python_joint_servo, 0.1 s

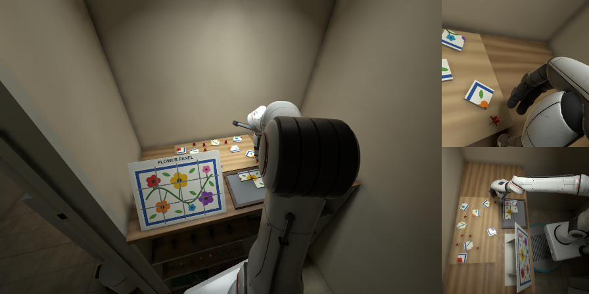R joints 29 7 111 -40 38 37, 554 -325 956, -2 0 -100, 57 -82 -1, 47, tips 21 32 176, 33 100 178, 9 100 178, -14 57 94, -31 56 84. Torso joints 438. Base. Camera 21 122 1517, 72 -30 -62, -39 -92 0
arm.servo_j([0.512, 0.122, 1.931, -0.695, 0.659, 0.652])
arm.gripper.move(0.047)
arm.move_thumb(0.021, 0.032, 0.176)
arm.move_index(0.033, 0.100, 0.178)
arm.move_middle(0.009, 0.100, 0.178)
arm.move_ring(-0.014, 0.057, 0.094)
arm.move_little(-0.031, 0.056, 0.084)
torso.move(0.438)
base.move(0.000, 0.000, 0.000)

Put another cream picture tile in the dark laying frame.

arm.servo_j([0.562, 0.132, 1.923, -0.419, 0.538, 0.288])
arm.move_thumb(0.022, 0.033, 0.177)
arm.move_little(-0.030, 0.056, 0.084)
